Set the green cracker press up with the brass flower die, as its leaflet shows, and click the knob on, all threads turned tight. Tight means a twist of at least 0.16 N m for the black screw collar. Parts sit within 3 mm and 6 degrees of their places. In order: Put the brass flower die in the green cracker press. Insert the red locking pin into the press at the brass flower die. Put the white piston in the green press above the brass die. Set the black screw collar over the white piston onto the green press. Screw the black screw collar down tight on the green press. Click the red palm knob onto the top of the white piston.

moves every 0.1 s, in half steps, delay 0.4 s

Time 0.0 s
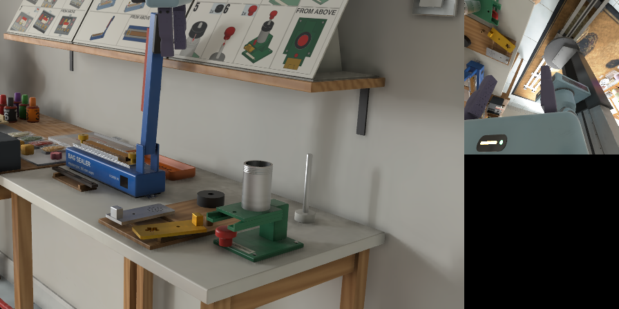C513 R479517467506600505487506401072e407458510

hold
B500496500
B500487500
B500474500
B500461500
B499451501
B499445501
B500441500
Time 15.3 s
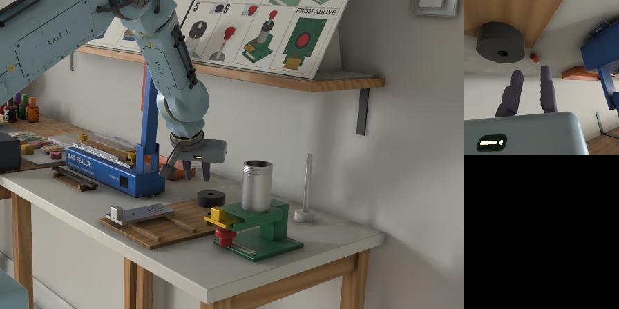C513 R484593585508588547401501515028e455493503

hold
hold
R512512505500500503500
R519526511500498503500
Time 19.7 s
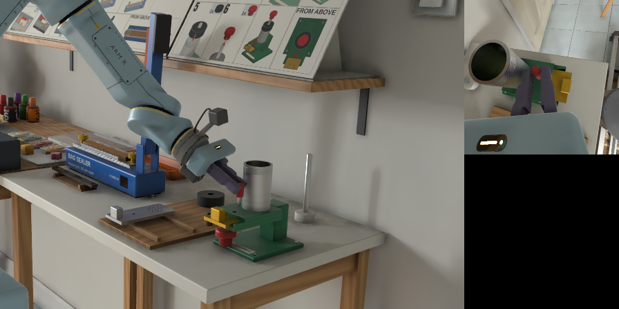C513 R508576512576551460454500411012e415488518

R495506503498500499500
R489512504497500497500
R489516504497500497500
R494518500
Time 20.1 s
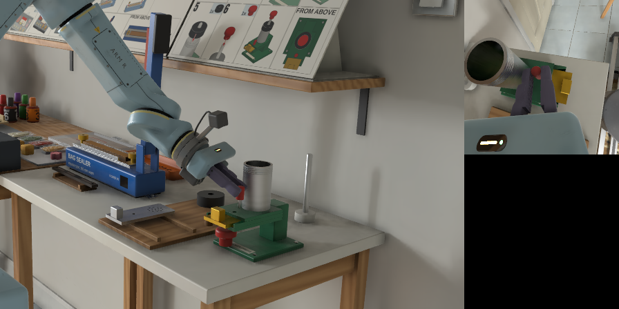C513 R508576512577550460454500411012e415490519

R500514500
hold
hold
R500508500
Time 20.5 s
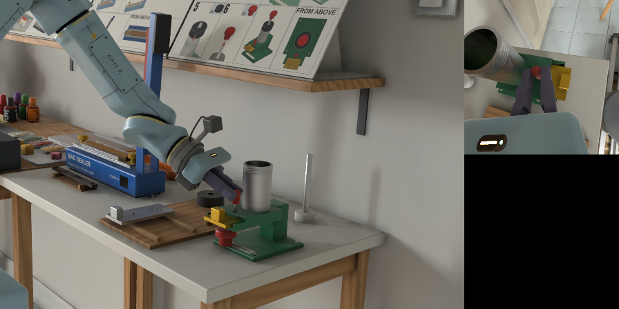C513 R506579512577549459454500411012e413492520

R500518500
R500514500
R500504500500500500510
R500502500500500500506
hold
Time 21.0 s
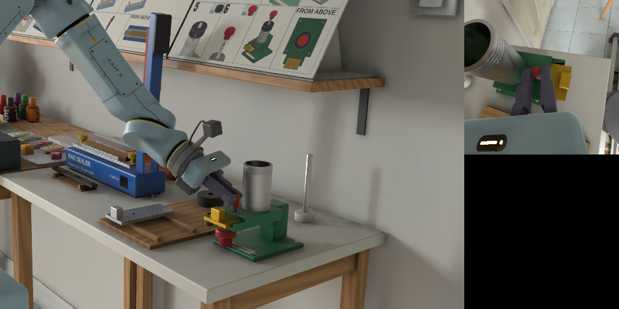C513 R506581512577549459454500411012e414494521

hold
hold
hold
R488492505
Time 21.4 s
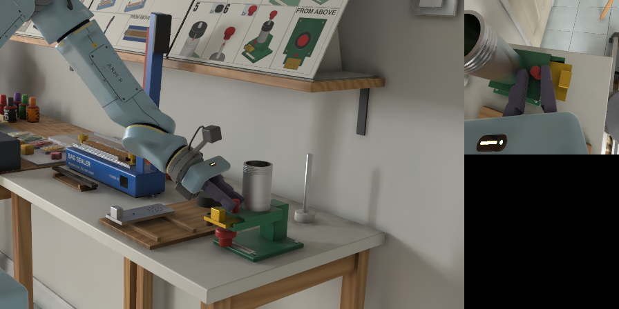C513 R506583512577548459454500411018e413496522

R476484516
R480476538500494500500
R499476562500490497500
R516476582500486494500
R530478597498482493507
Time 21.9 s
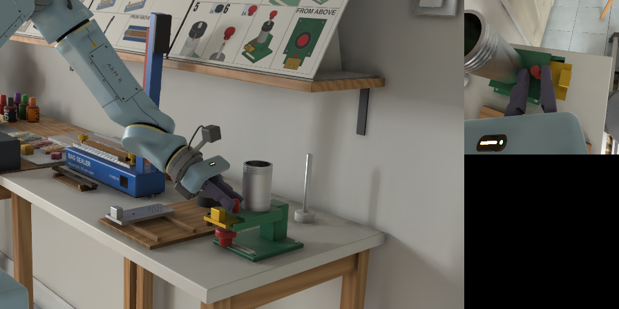C513 R505582512577548459454500411018e413495522

R549482600499480492500
R564488600499478489500
R578496594496476489500
R584502583495476488500
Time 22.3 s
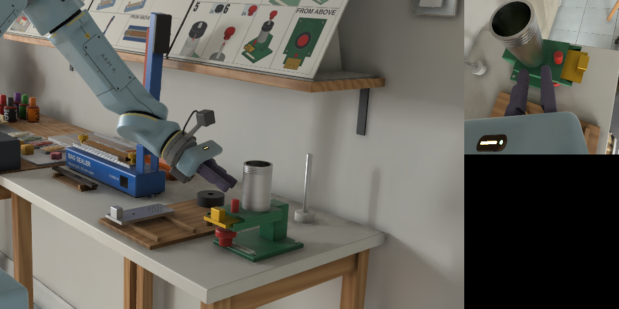C513 R504577525581547465460500409018e410493521

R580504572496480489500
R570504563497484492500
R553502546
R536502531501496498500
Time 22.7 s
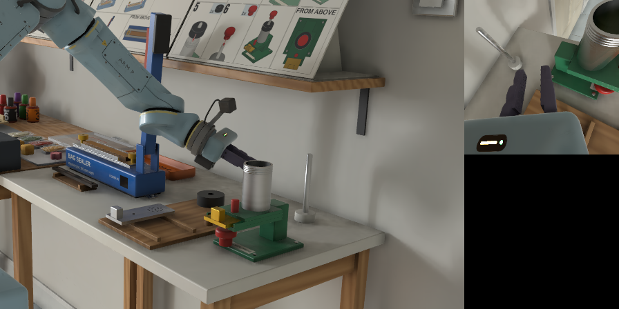C513 R517574547589540477475501403026e417502525

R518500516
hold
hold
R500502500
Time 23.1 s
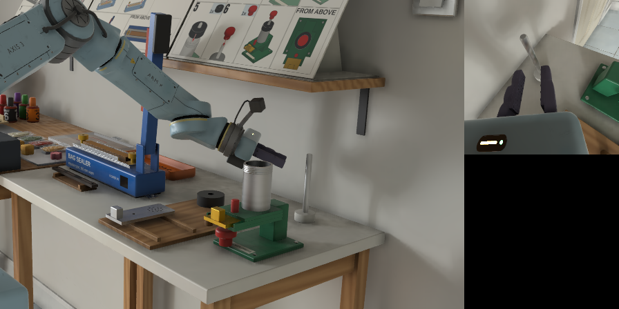C513 R531575560593535486485499401025e427513527

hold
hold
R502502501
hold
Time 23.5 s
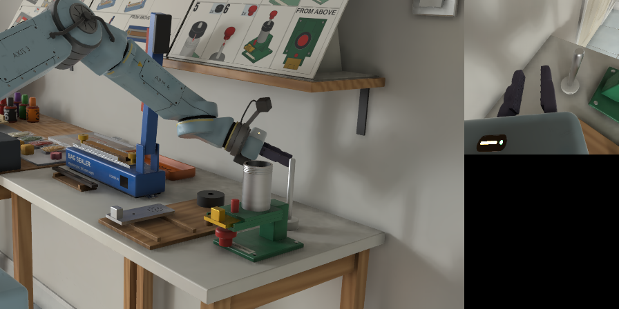C513 R534575562593534487486500401025e430515527

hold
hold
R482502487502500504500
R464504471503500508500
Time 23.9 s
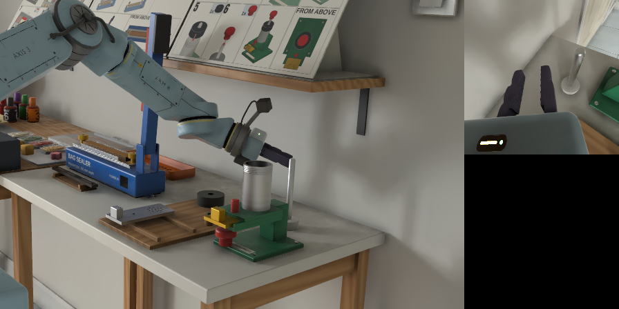C513 R534575562593534487486500401025e430515527

R450500451504500511500
R444498436504500517500
R447488433503500518500
R459482443498500517500
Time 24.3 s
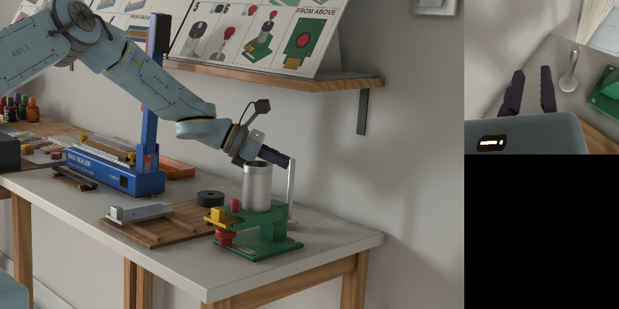C513 R531576560592536487486501401025e429514527

R492490475
R519500503499500504500
R521506510
hold
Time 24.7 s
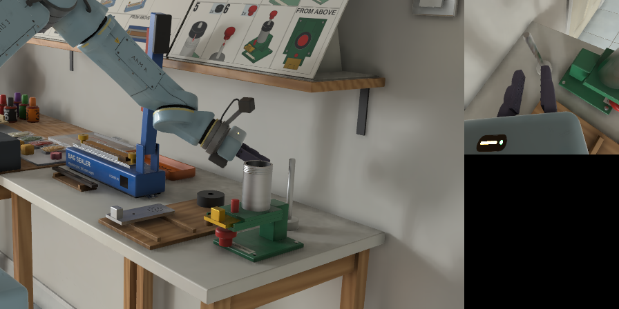C513 R520574547588547488486501401025e420500523

hold
hold
hold
R500498500
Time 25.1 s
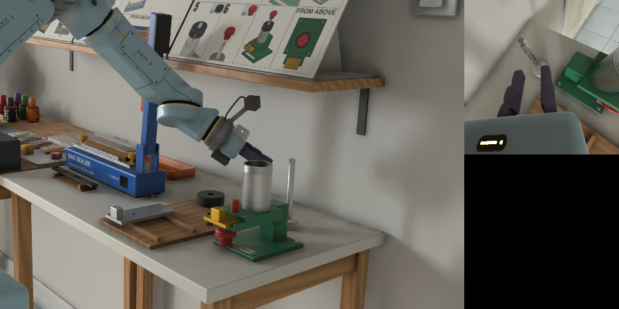C513 R522574546586550488486500401025e423496521

hold
R500498500
hold
hold
R517504504501502498500
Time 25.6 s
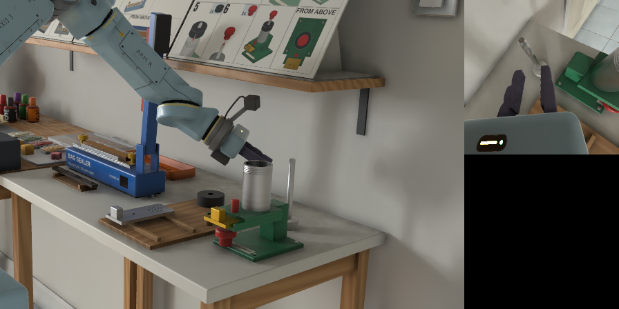C513 R522574547586550488486500401025e423496521

R532510509501506498500
R539516507498506499500
R539514504
R534516500
R531516498501500498500
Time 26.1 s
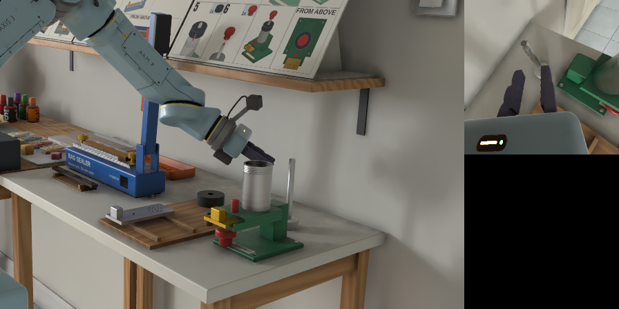C513 R525574547586549487485500401025e424497521

R524514500
R520510501
R511504502
R503500503500500500475
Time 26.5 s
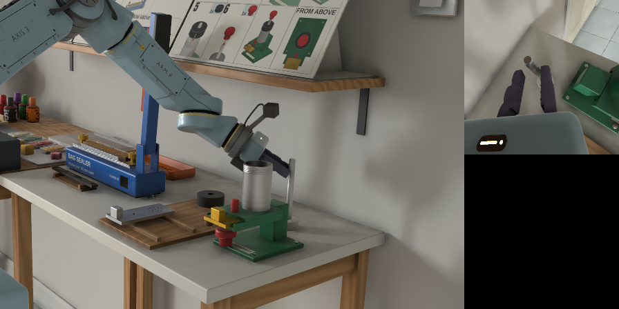C513 R532578548586549485483500401025e431503522

R500500500
hold
hold
hold
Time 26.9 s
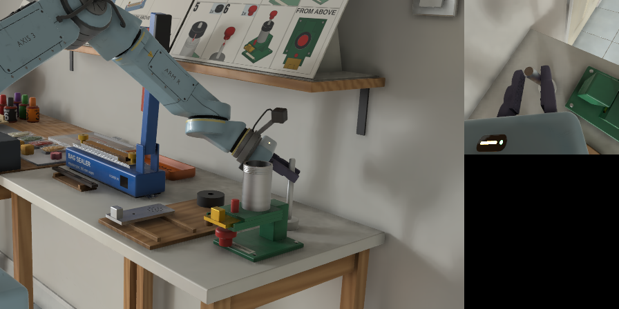C513 R536579548586548485483500401025e435506522

hold
hold
hold
R492488493504500495500
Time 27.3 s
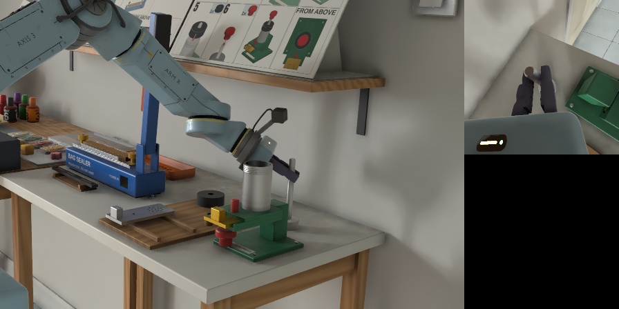C513 R536579548586548485483500401011e435506522

R484478488511502491500
R473484485517502486500e428512528
R468500475521502481500e397552549
R464496471523502480500e378580553
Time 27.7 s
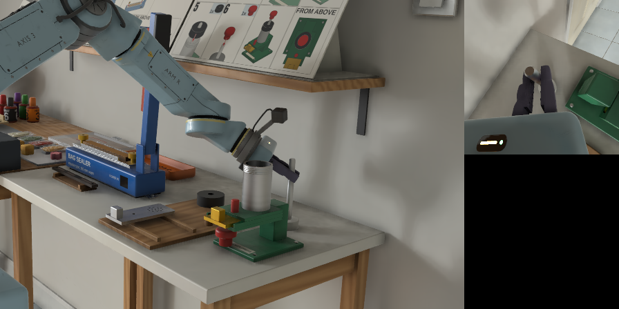C513 R536579548586548485483500401011e435506522

R462474467525502480500e376590543
R462448467526502483500e386582528
R464416469523502488500e406542511
R468398470519504493500e436484495
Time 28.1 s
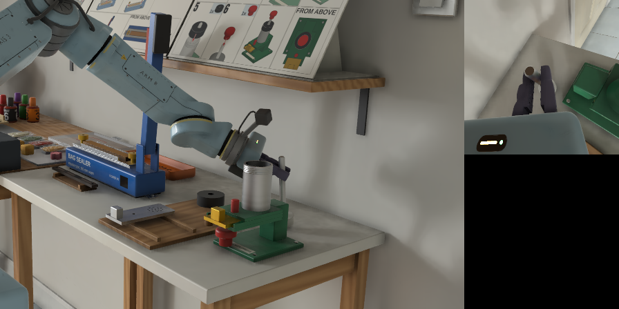C513 R530577544591539491484516403011e420510527

R475396471513504498500
R481406473506504502500
R488426474499504507500e517350446
R493448478492504509500e534358437
